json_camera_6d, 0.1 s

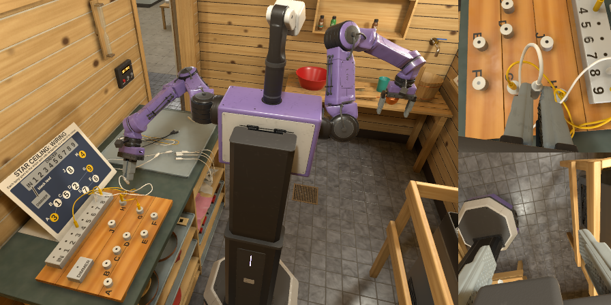R 673 -168 1292, -1 79 62, 97 15 -18, 94. L -399 96 1239, -15 99 5, -88 -16 44, 11. Base. Camera 1023, 1 -79 -62
{"right": {"position": [0.673, -0.168, 1.292], "rotation": [0.238, -0.599, 0.764, 0.971, 0.152, -0.184], "gripper": 0.094}, "left": {"position": [-0.399, 0.096, 1.239], "rotation": [-0.447, -0.019, -0.894, -0.882, -0.160, 0.444], "gripper": 0.011}, "base": [0.000, 0.000, 0.000]}

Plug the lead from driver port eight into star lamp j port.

{"right": {"position": [0.673, -0.168, 1.292], "rotation": [0.238, -0.599, 0.764, 0.971, 0.151, -0.184], "gripper": 0.094}, "left": {"position": [-0.417, 0.143, 1.229], "rotation": [-0.368, -0.153, -0.917, -0.881, -0.256, 0.397], "gripper": 0.000}, "base": [0.000, 0.000, 0.001]}
